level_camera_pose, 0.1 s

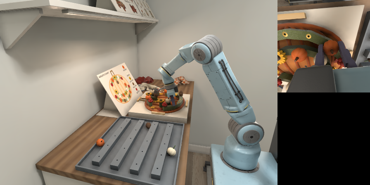R 198 421 984, 24 97 -10, -17 -6 -98, 34. Base. Camera 1363, -1 34 94, 100 4 0
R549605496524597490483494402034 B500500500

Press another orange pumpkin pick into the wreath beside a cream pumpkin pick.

R549604496524597491483495402024
